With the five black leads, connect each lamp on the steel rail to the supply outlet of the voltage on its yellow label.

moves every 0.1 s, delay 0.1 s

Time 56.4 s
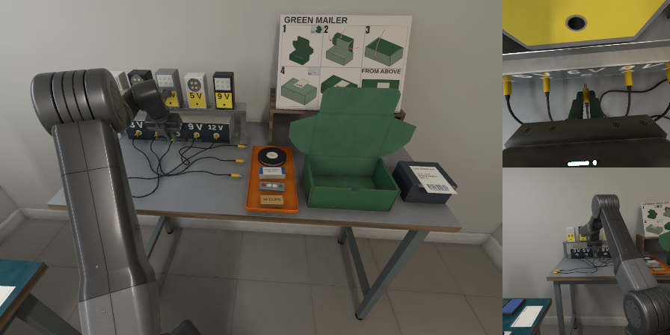C539 R425626447503592539600500494010e435541337 E453539

R504498511
R504499512
R502499510
R501497509
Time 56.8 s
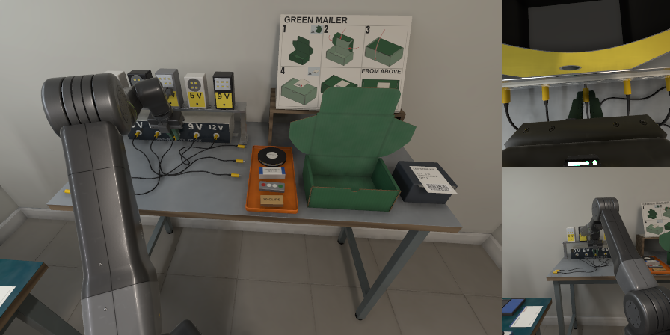C539 R426626451503592538600500494011e435544340 E453539

R501498511
R501498510
hold
hold
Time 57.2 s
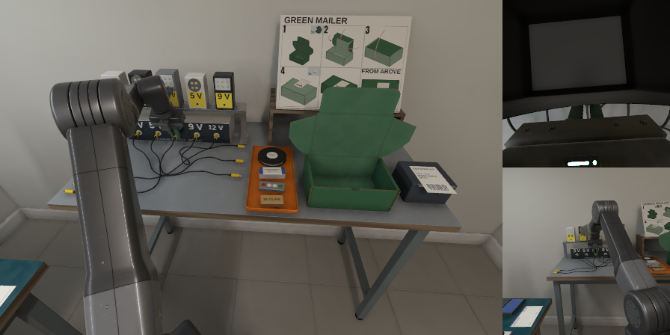C539 R426626453503593537600500494010e435547344 E453539

R500498502
R500499500503500500523
R500499499
hold
hold
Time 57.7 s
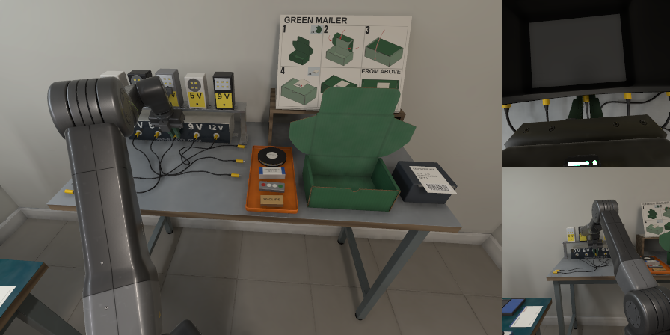C539 R426626453503592539600500494023e435546342 E453539

hold
hold
R500497497
R499488487501500500500
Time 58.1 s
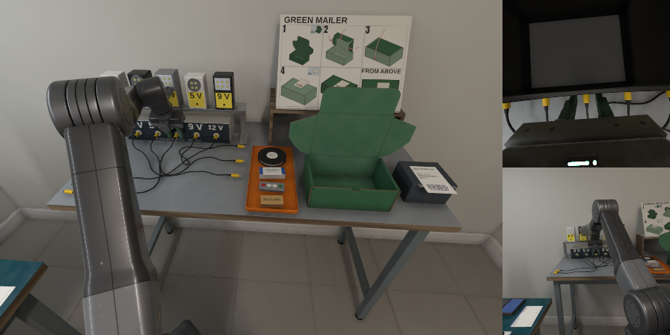C539 R426626453503592539600500494033e435545342 E453539

R497479474502499500500
R487476461502493500500
R476480455502486500500
R466489456501479500500
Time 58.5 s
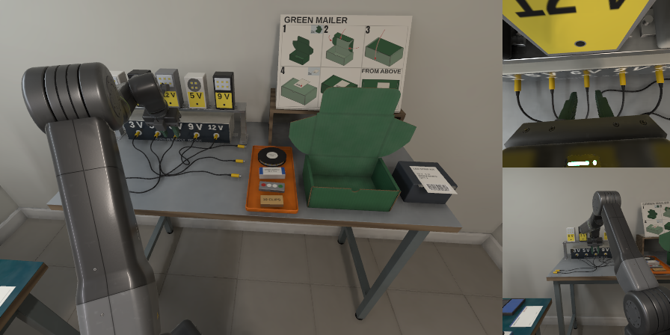C539 R424619443501591541600500498033e435536332 E453539

R459499460500474500500
R457504463500472500500
R457503462500471501500
R457502461499471501500
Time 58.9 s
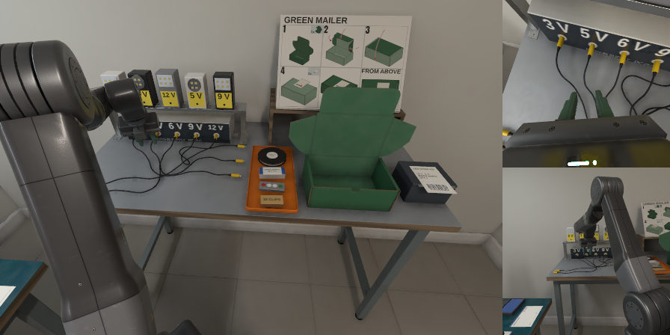C539 R407618426486591540594499533033e434528319 E453539

R457503462499472500500
R458503462500472500500
R458504461500471500500
R458503461499471500500
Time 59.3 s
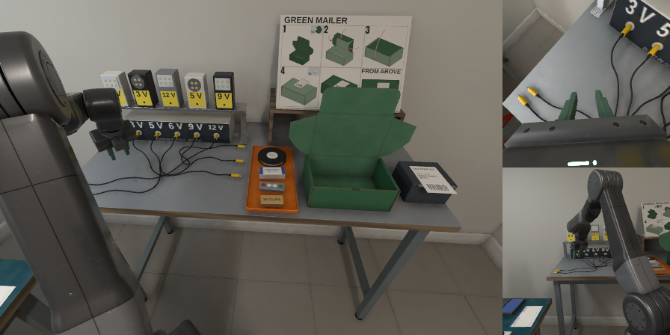C539 R389619410471591531572500570033e432525313 E453539

R458503461499472500500
R459503461499472501500
R461503462500473501500
R468503469500477500500
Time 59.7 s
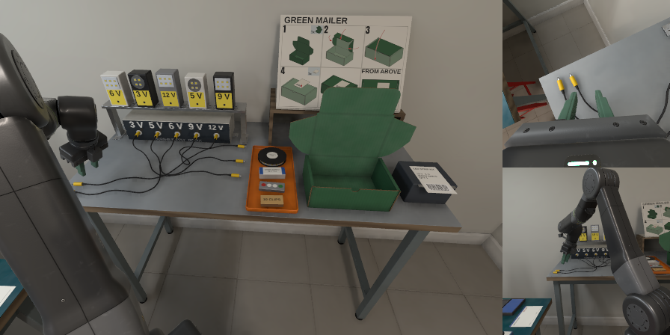C539 R369621391460591513532500595033e426524308 E453539

R477501477499484500500
R488500488499492501500
R497499495500497501500
hold
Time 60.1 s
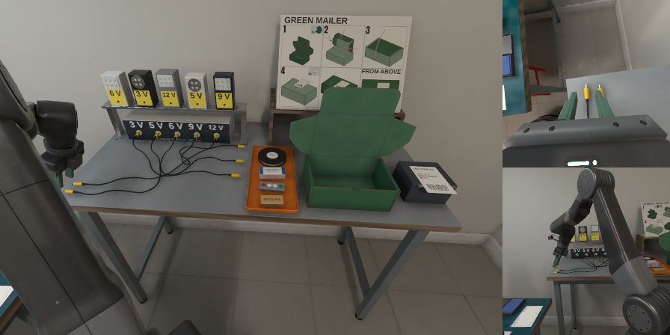C539 R360622383458591505512500599033e424525308 E453539

hold
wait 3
R500500500
hold
R501500500
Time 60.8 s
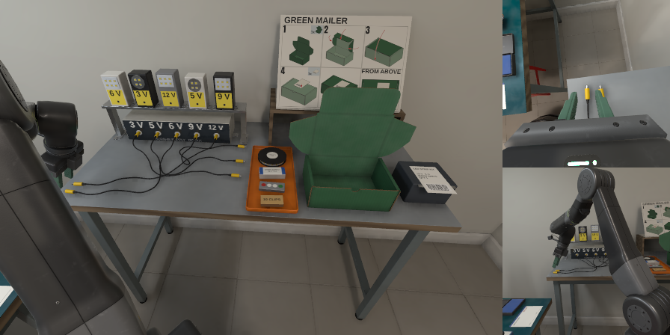C539 R360622383458591505512500599033e424525308 E453539

R501499500
hold
R500500499
R501507499500501500500
R501515500
R500519500500502500500
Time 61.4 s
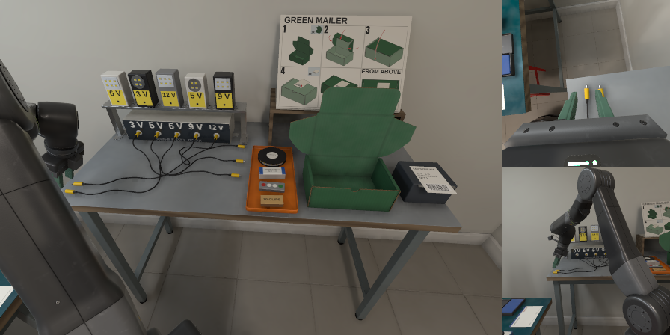C539 R360624383458591505512500599033e424525308 E453539

R500518500
R500513499500501500500
R501509499
R500506499
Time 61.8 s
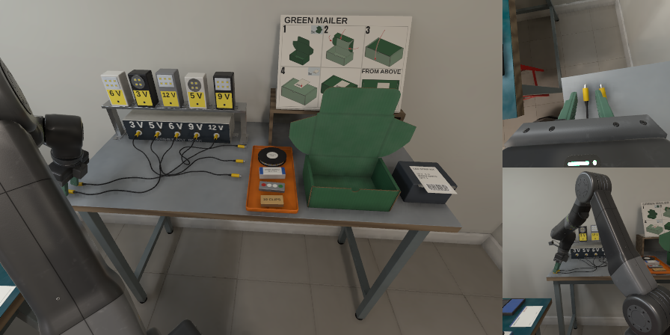C539 R360631383458591506514500599033e422527311 E453539

R500504500
hold
hold
R501499499500500500466
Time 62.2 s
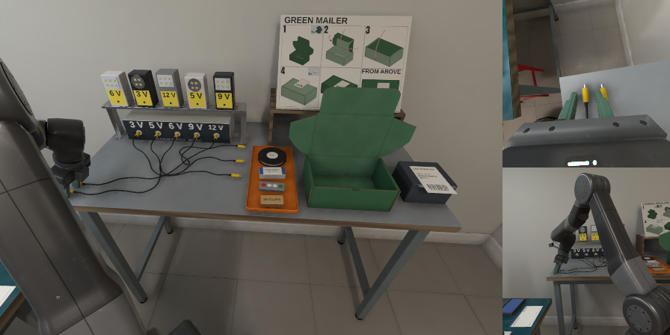C539 R360633384458591506514500599033e421528312 E453539

hold
hold
hold
hold
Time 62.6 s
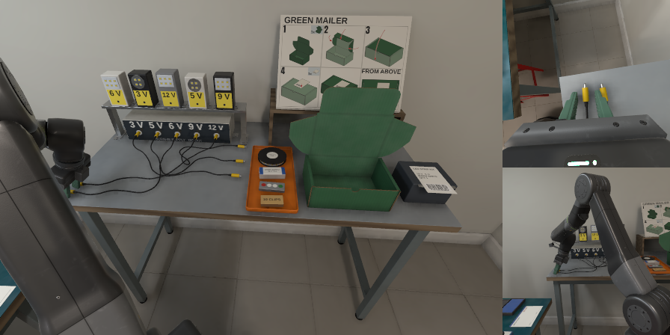C539 R360633384458591506514500599021e421528312 E453539

hold
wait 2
R500498499
R500493499e499494500
R500487499e499487501
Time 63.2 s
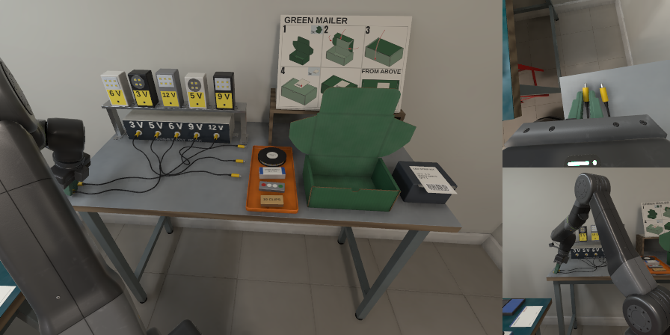C539 R360633383458591506514500599010e421528312 E453539

R501481500e499481501
R501477499e500479500
R501472499e501477498
R500472499e501478498
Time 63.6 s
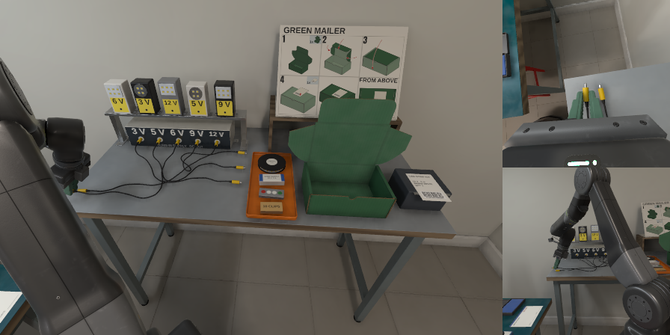C539 R360633383458591506514500599010e421529311 E453539

R500478500e500480500
R500481500e499481501
R500480499e499480500
R501478499e500479500
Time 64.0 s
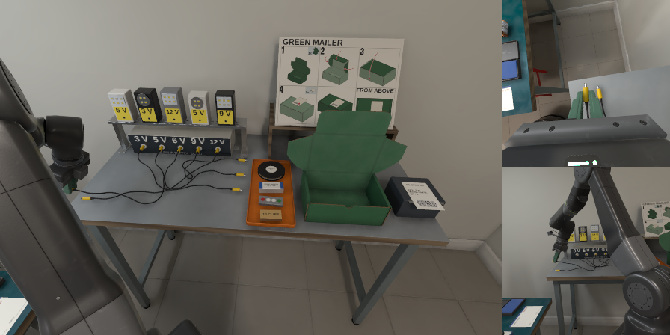C539 R360632384458591506514500599010e422529311 E453539

R501478499e500479500
R500479499e499480500
R500480499e499480501
R500479499e499479500
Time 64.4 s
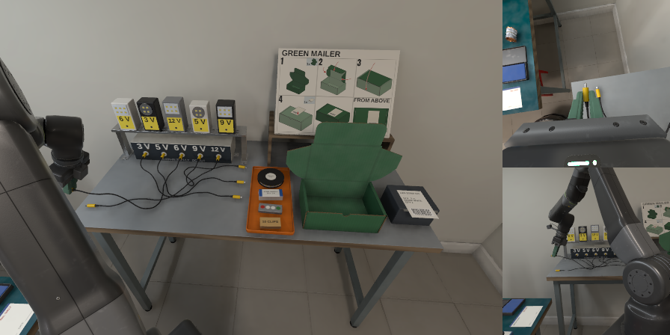C539 R360632383458591506514500599010e422527311 E453539

R501478499e500479500
R501478499e500480500
R501481500e499481501
R500485500e498482503
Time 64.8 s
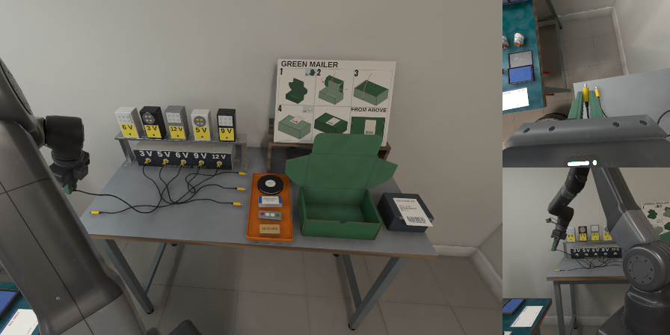C539 R360632383458591506514500599010e422528311 E453539

R500492499e498488502
hold
hold
hold
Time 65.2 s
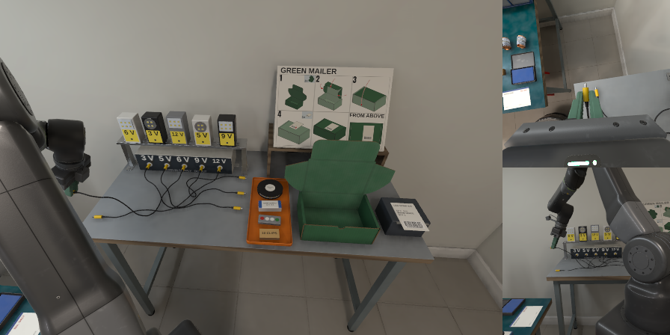C539 R360634383458591506514500599010e421528312 E453539

hold
hold
R503498508500507500500
R505498517500514500500
R507499525500520500500
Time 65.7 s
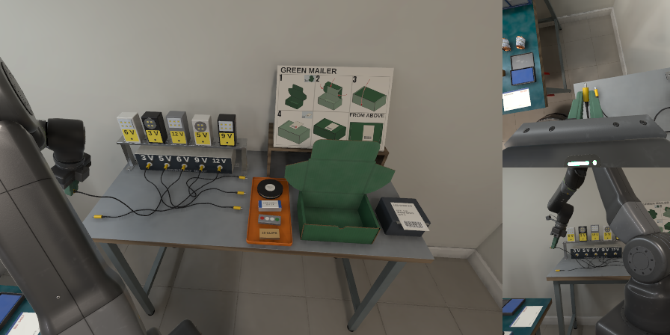C539 R361633385458591507518500598010e421528312 E453539

R508499531501524500500
R509499533501526500500
R510500532500526500500
R510499532500526500500
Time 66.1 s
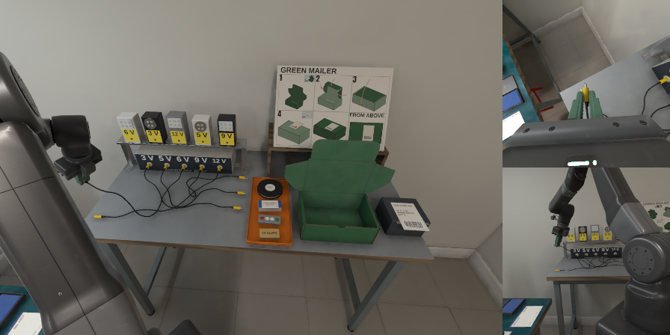C539 R364633398463591521550500587010e420530315 E453539

R510499532501527500500
R510499532501527499500
R510499531500526499500
R510499531501526500500
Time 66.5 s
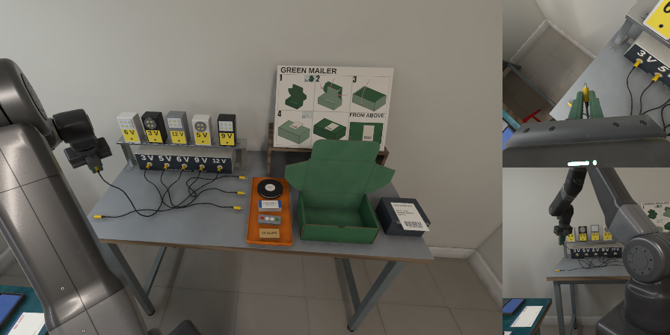C539 R368633412475591533580500560010e417534320 E453539

R511499531501526500500
R511499531501526500500
R511499533500526500500
R510499535500524500500
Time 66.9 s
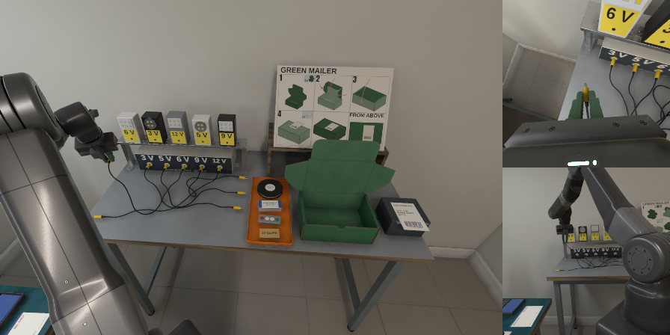C539 R372634426490591540597500526010e414541327 E453539

R509499537501520500500
R507499534501513500500
R505499529500507500500
R503498522500503500500
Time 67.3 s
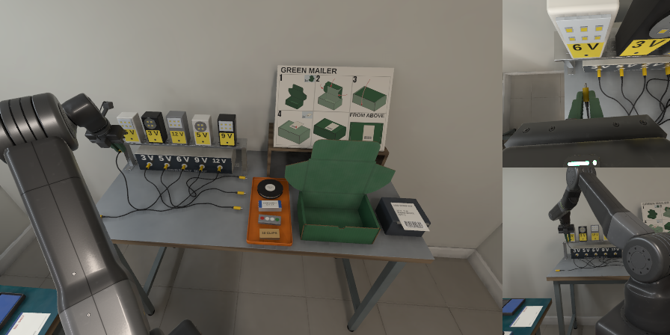C539 R376634442502591542600500496010e411552336 E453539

R501499515501501500500
R501498507
R500499501
hold
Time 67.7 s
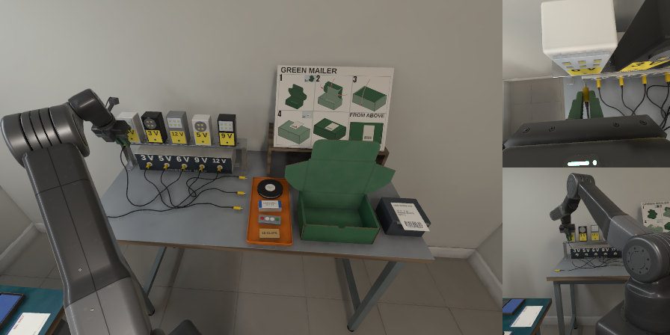C539 R377634449503591542600500493010e410559341 E453539

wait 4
R500498498
hold
hold
hold
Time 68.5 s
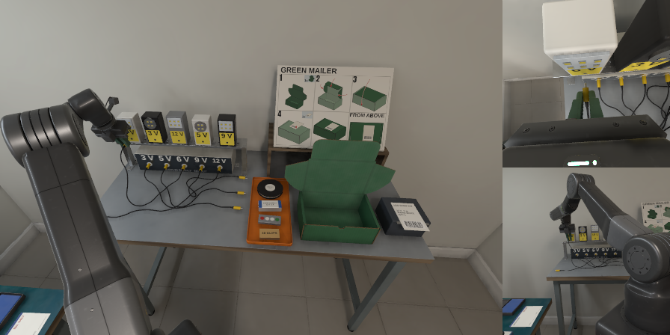C539 R377633449503591542600500494010e410558341 E453539

R501498505499500500500
R502498511498500500500
R502499512
R502499510
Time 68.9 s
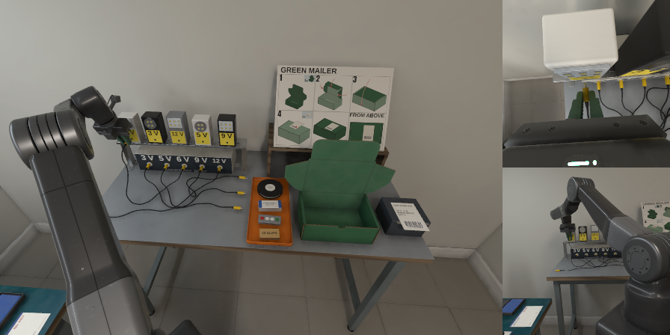C539 R377633452503592540600500493010e409562344 E453539

R501498510
R501498510
R500497508
R500497506
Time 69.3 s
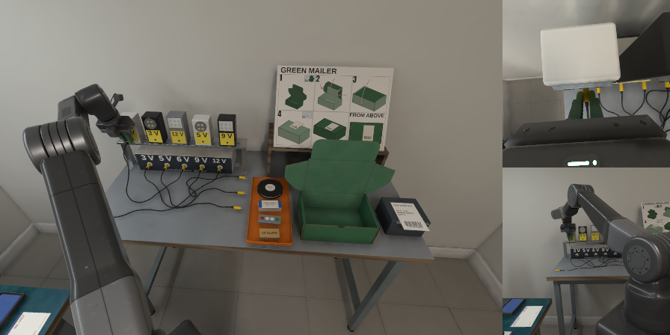C539 R378633456504592538600499493010e409568348 E453539

R500497506
hold
R500497505
R500498503504500501500
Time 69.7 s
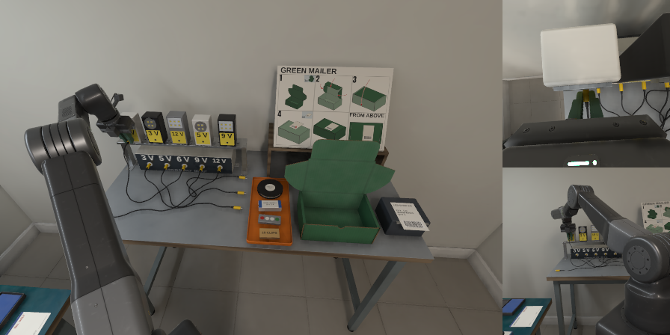C539 R377633456504592538600499493010e408568348 E453539

R501498500
R501498498503499501500
R501498499
R501498501
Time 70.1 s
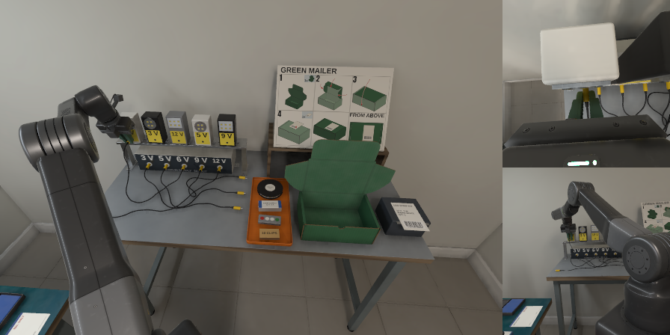C539 R378634455502591541600500494010e409565346 E453539

R501498503
R501498505
R501497507
hold
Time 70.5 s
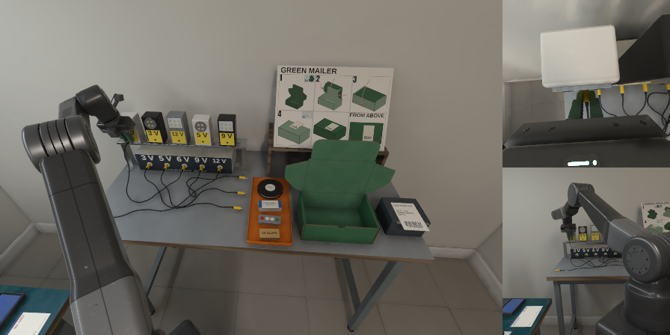C539 R378634456503591540600500493010e409566347 E453539

hold
R500498502
R500498499502500500523
hold
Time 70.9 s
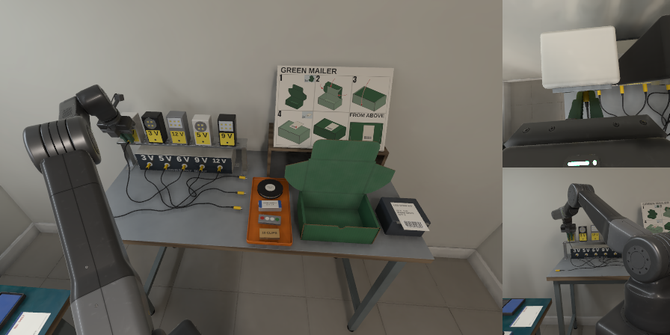C539 R378634456503591540600500493010e409567348 E453539

hold
hold
hold
hold
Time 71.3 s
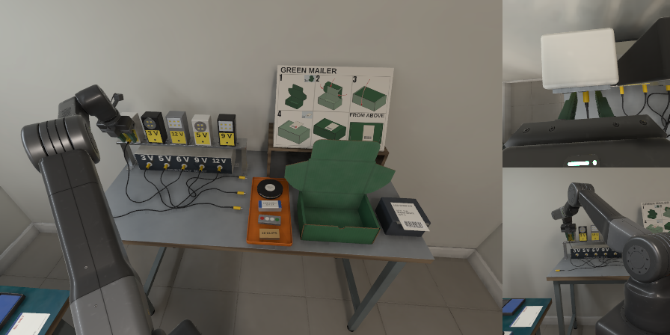C539 R378633456503591541600500493033e409566347 E453539

R500498496
R499493483
R498487468
R496481453501498500500
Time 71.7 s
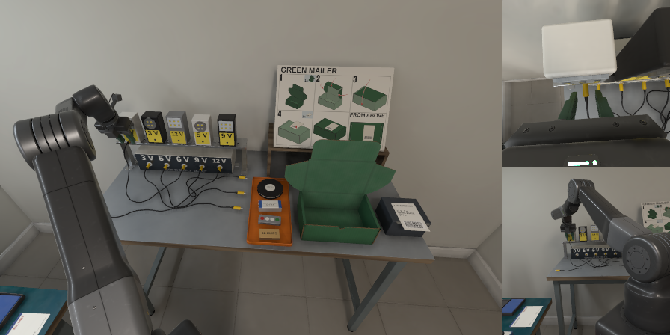C539 R377632451503591541600500493033e410563344 E453539

R494483444501494500500
R492492445500486500500
R490504451499478500500
R489514460499473500500
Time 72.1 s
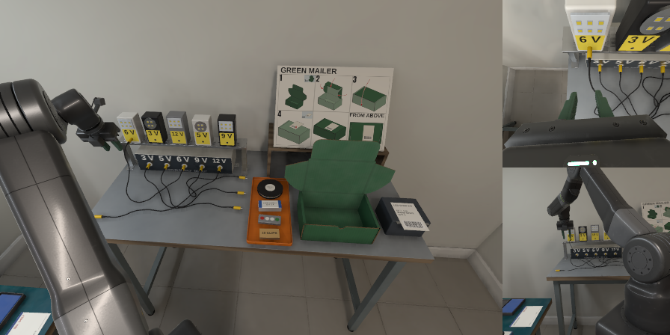C539 R374627430496591542600500509033e413543329 E453539

R489518467500472500500
R490519471500472500500
R490519472500472500500
R491520474499472500500
